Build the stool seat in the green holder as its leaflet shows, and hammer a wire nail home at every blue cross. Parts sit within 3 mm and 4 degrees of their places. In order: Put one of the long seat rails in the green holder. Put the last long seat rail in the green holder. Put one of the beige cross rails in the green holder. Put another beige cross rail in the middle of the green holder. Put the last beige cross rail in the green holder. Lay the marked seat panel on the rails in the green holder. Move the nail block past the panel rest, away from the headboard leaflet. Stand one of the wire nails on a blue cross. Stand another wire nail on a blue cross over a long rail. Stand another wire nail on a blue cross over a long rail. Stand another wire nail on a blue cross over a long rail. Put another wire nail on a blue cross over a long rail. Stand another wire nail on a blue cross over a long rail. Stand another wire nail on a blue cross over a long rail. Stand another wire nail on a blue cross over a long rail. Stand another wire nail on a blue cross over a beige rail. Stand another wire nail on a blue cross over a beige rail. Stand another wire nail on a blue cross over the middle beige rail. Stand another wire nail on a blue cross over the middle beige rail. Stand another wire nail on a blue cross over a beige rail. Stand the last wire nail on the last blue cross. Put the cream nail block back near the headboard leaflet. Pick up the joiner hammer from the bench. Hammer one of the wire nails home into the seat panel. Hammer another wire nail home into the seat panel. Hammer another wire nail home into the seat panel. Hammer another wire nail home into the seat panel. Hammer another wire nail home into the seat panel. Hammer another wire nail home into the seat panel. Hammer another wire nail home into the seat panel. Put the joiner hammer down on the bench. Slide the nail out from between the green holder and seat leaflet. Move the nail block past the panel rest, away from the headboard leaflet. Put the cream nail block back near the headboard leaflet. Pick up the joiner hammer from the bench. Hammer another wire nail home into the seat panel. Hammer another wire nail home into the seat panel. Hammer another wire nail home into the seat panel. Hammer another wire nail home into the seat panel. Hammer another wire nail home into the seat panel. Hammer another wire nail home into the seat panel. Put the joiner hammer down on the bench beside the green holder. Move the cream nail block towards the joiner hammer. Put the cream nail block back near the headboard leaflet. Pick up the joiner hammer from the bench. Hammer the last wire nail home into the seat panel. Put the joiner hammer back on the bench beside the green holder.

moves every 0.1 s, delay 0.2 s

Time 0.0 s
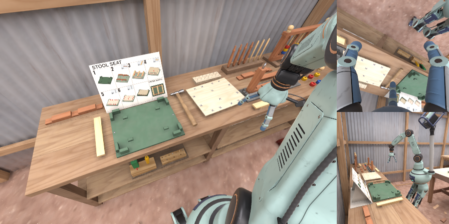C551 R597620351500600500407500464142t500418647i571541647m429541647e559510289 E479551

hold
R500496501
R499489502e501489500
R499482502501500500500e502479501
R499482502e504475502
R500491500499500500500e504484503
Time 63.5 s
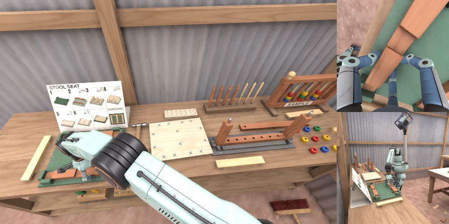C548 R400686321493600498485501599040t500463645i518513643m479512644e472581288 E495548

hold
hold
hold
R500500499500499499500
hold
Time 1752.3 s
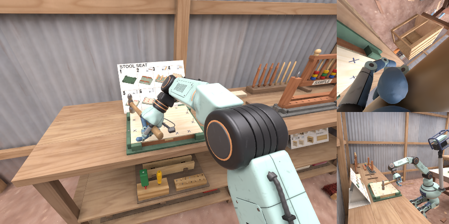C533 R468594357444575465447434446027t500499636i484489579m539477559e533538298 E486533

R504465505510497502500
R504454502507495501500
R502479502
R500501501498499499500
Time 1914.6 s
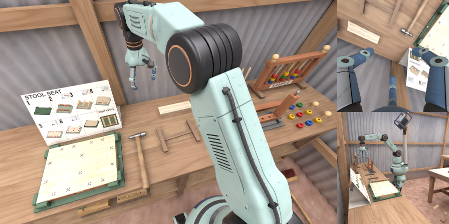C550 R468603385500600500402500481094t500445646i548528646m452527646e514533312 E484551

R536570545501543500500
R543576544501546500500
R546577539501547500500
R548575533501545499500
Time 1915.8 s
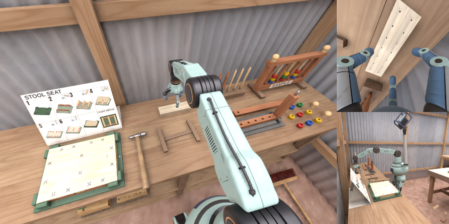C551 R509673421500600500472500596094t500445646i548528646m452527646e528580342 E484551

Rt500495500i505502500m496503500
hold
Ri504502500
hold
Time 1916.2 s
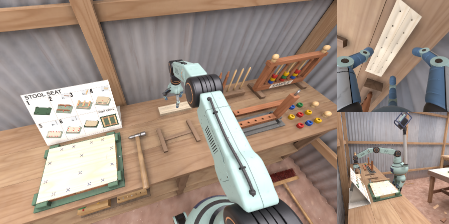C551 R509673421500600500472500596099t500442646i550529646m450528646e528579342 E484551

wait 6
R499508499
R499515498
R499517498
R500516499
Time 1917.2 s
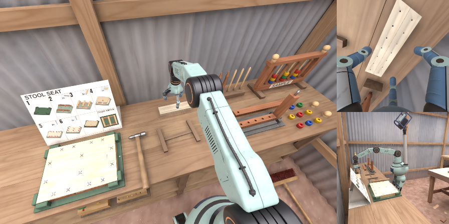C550 R508674421500600500472500596104t500440646i552530646m448530646e528580342 E484551

R500516500
R500516500
R500515500
R500513500
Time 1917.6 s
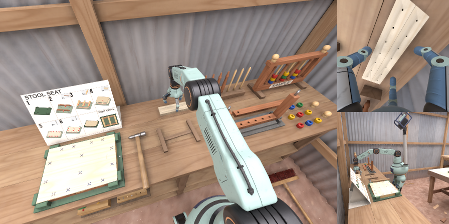C551 R508681420500600500472500596104t500440646i552530646m448530646e528585342 E484551

R500508500
R500502500
hold
hold
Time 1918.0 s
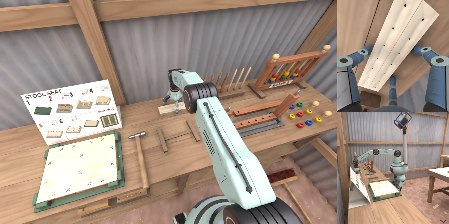C551 R508686420500600500472500596104t500440646i552530646m448530646e528589343 E484551

hold
Rt500508500i495497500m505497500
hold
Rm505497500
Rt500497500i495497500m505497500
Rt500499500
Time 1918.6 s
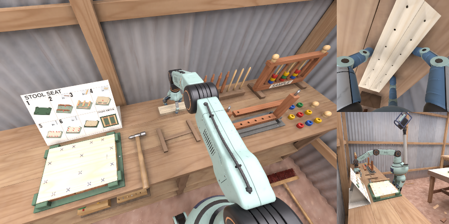C551 R508686420500600500472500596094t500446646i548528646m452528646e528589343 E484551

Rt500507500i487493499m513493499
Rt500519498i478488496m522487496
Rt500499500i501501500m498501500
Rt500506500i497496500m503495500
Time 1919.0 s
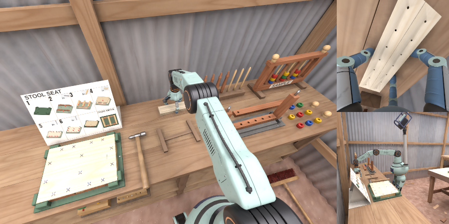C551 R508686420500600500472500596082t500447647i540524646m460524646e528589343 E484551

Rt500512499i495491499m506491499
Rt500516498i489488497m512488497
hold
Rt500521497i485486495m515486495
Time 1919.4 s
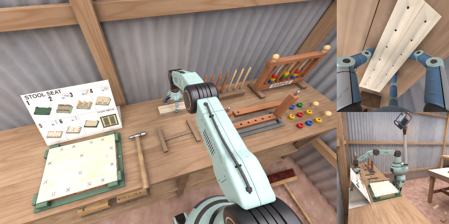C551 R508686420500600500472500596076t500447646i536523646m464523646e528589343 E484551

Ri487486496m512486496
Rt500523497i487485496m512484496
Rt500522497i492484496m508484496
hold
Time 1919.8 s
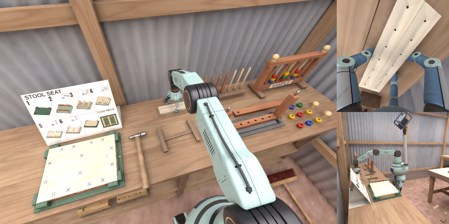C551 R508686420500600500472500596067t500447646i529521645m471521645e528589343 E484551

Ri494483496m506483496
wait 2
R500491500t500522497i495483496m505483496
R500481500
R500469500i497483497m504483497
R500462498
R500454495i498483497m502483497
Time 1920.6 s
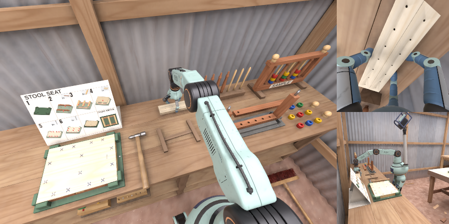C551 R508683420500600500472500596068t500446646i530520645m471520645e528585342 E484551

R499453487
R498469470
R498488452
R497497443
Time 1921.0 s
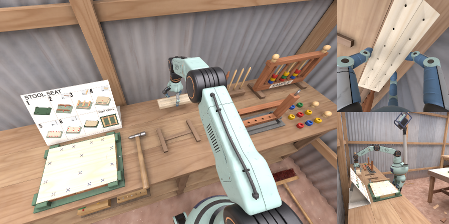C551 R508664417500600501472499596068t500445646i530518645m471519645e528569339 E484551

R497499443
R497500443
R497500443
R497499443
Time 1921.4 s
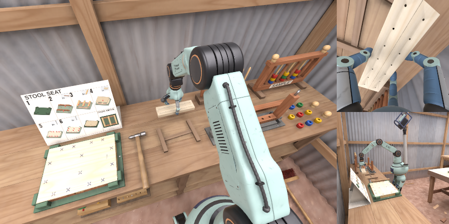C551 R507661398500600501472499596068t500444646i530518645m470518645e527546328 E484551

R498499444
R498499444
R497500443
R497500444
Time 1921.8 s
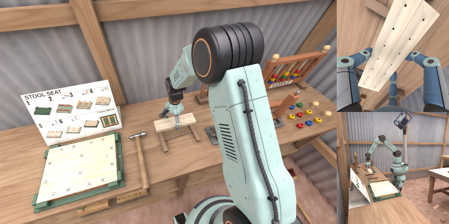C551 R506661370500600501472499596068t500444646i530518645m470518645e527532317 E484551

R497500444499499499500
R497500444
R498503446
R499515456
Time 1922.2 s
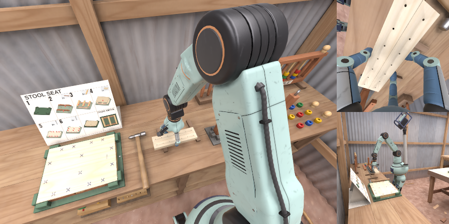C551 R505662345500600501472499596068t500444646i530518645m470518645e525523306 E484551

R499526469
R499527484
R499522494
R500512498
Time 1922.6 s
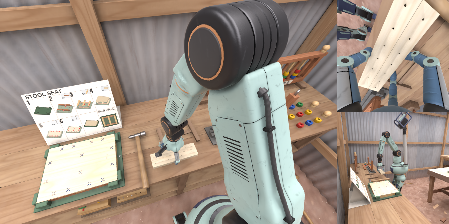C550 R505668326501600501471499596068t500444646i530518645m470518645e521523303 E484551

hold
hold
hold
hold
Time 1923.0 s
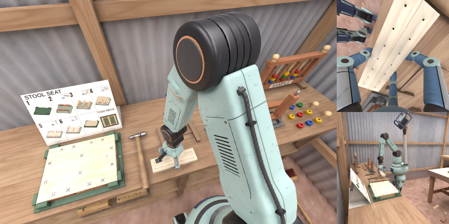C551 R504674324500600500471500596068t500444646i530518645m470518645e518527307 E484551

R500509500
R500519500
R500522501
R500519500
